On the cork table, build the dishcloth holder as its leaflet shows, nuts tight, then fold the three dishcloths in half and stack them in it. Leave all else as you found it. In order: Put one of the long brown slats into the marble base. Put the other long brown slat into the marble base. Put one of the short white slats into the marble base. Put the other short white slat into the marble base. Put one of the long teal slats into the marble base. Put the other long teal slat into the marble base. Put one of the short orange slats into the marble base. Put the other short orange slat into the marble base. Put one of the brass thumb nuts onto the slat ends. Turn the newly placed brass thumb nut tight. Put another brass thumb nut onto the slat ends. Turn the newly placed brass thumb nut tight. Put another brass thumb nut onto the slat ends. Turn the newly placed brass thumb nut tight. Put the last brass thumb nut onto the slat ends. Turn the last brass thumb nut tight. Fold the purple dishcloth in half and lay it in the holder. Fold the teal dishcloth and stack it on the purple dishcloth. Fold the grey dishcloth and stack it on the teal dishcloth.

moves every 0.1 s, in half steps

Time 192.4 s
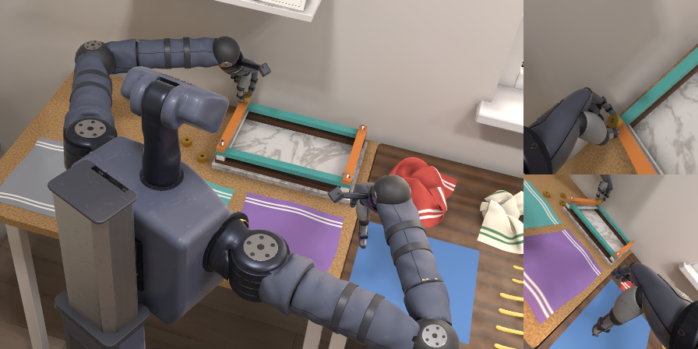C543 R577801535500600500497500600096t515488623i521606624m504606625r487607622l472604602e591766433 L515817662500600500455500411010t512471625i520436626m507456569r490458561l478459556e423772628

Lt497483496i503516495
Lt499482497i502517495
Lt501482497
Lt496497500i503503500
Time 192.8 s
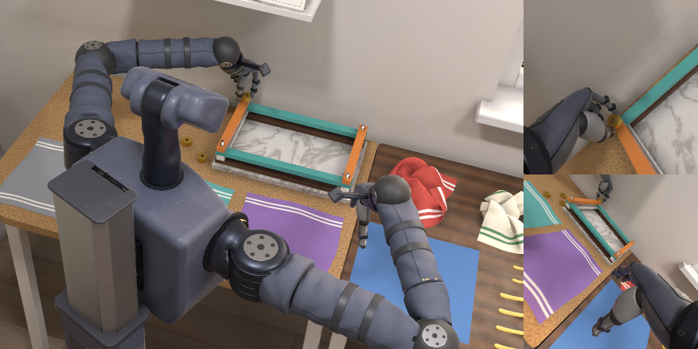C543 R577801535500600500497500600096t515488623i521606624m504606625r487607622l472604602e591766433 L515817662500600500455500411004t504467625i527439626m507456569r490458561l478459556e423772628

Lt496500500i504500500
Lt496502500i504499500
Lt500504500i500497500
Lt506507500i493494500
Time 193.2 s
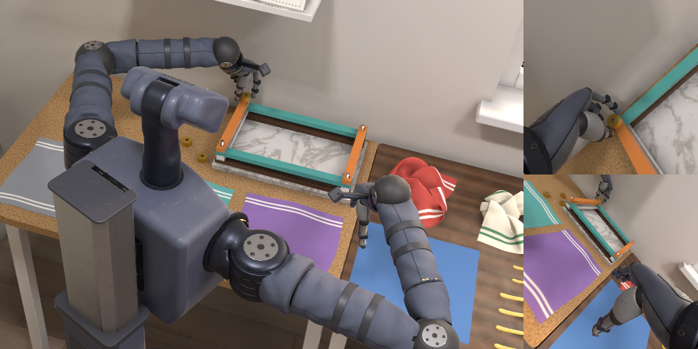C543 R577801535500600500497500600096t515488623i521606624m504606625r487607622l472604602e591766433 L515817662500600500455500411008t501469625i530437626m507456569r490458561l478459556e423772628

Lt514507500i487493500
Lt516506500i486495500
Lt511500499i491500499
Lt505493498i497508498
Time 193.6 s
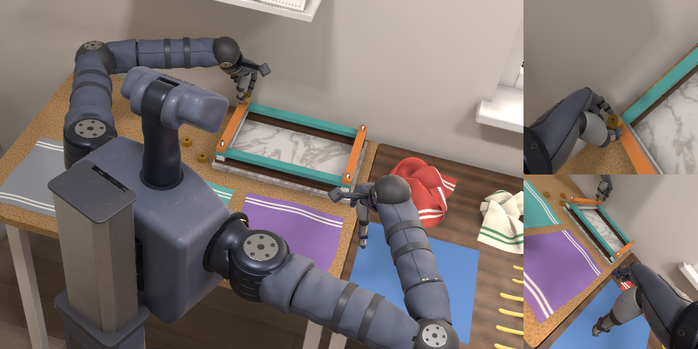C543 R577801535500600500497500600096t515488623i521606624m504606625r487607622l472604602e591766433 L515817662500600500455500411015t517474624i515432625m507456569r490458561l478459556e423772628

Lt501486497i501515497
Lt500485497i501515497
Lt497487497i502514497
Lt497487497
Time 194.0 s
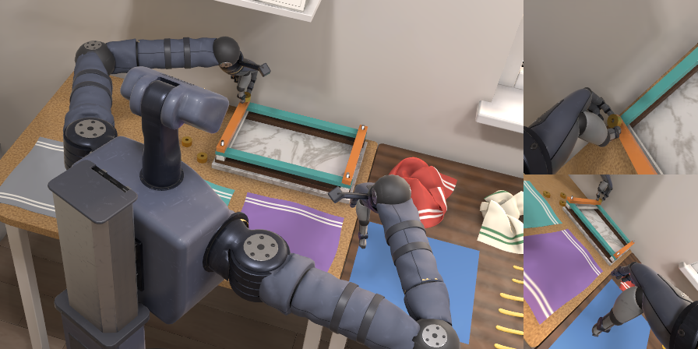C543 R577801535500600500497500600096t515488623i521606624m504606625r487607622l472604602e591766433 L515817662500600500455500411011t516472624i515435626m507456569r490458561l478459556e423772628

hold
Lt498486497
Lt498486497i503514496
Lt497486497
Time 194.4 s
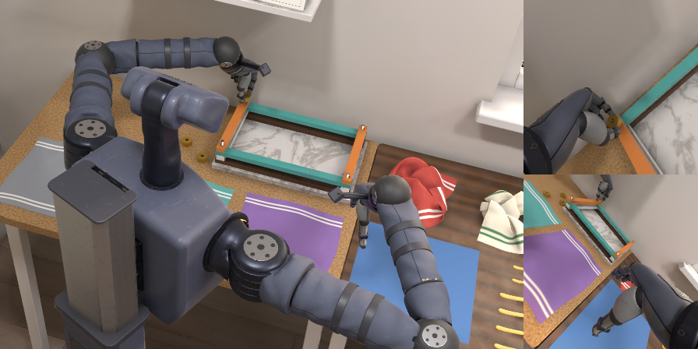C543 R577801535500600500497500600096t515488623i521606624m504606625r487607622l472604602e591766433 L515817662500600500455500411011t514471625i517435626m507456569r490458561l478459556e423772628

hold
Lt498485496i502515495
hold
Lt499502500i502499500
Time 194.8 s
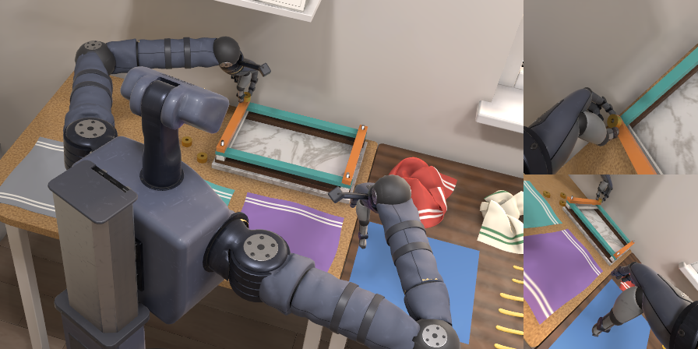C543 R577801535500600500497500600096t515488623i521606624m504606625r487607622l472604602e591766433 L515817662500600500455500411010t511471625i519436626m507456569r490458561l478459556e423772628

Lt499504500i502496500
Li501496500
Lt502503500i498497500
Lt505502500i495498500
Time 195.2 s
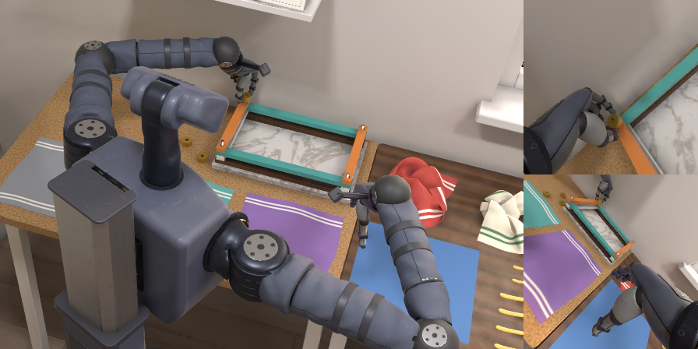C543 R577801535500600500497500600096t515488623i521606624m504606625r487607622l472604602e591766433 L515817662500600500455500411016t512475625i520431626m507456569r490458561l478459556e423772628

Lt506501500i494499500
Lt505499500i496501500
Lt503494499i499506499
Lt501487498i501513498
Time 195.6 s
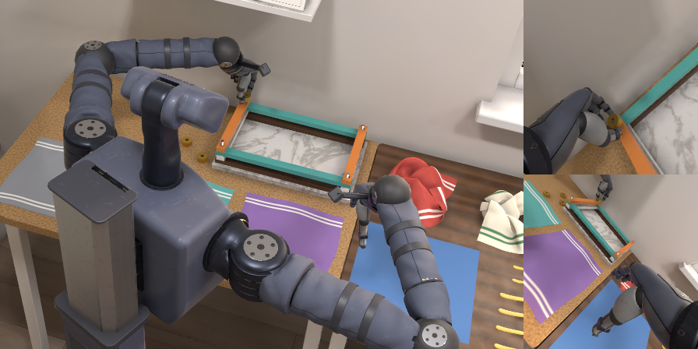C543 R577801535500600500497500600096t515488623i521606624m504606625r487607622l472604602e591766433 L515817662500600500455500411014t517474625i515433626m507456569r490458561l478459556e423772628

Lt500484497i502516497
Lt497486497i502515497
hold
hold
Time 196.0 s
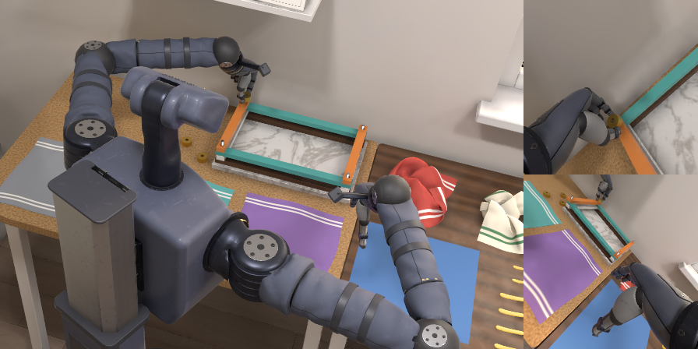C543 R577801535500600500497500600096t515488623i521606624m504606625r487607622l472604602e591766433 L515817662500600500455500411012t515472625i515435626m507456569r490458561l478459556e423772628

Lt498486496i502514495
Li503514495
hold
Li503514496
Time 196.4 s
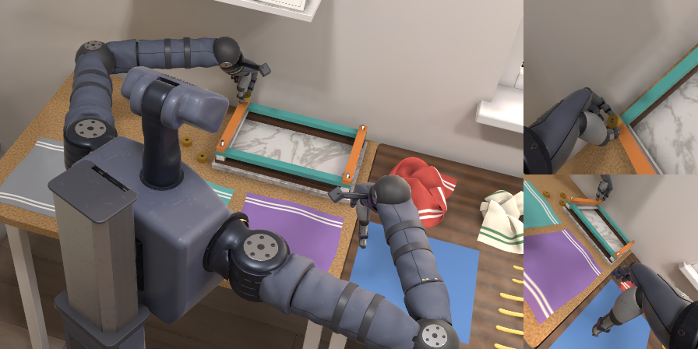C543 R577801535500600500497500600096t515488623i521606624m504606625r487607622l472604602e591766433 L515817662500600500455500411012t513472625i516435626m507456569r490458561l478459556e423772628

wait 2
Lt503488497i501512497
Lt502495499i500504499
Lt501503500i500497500
Lt500504500i500496500
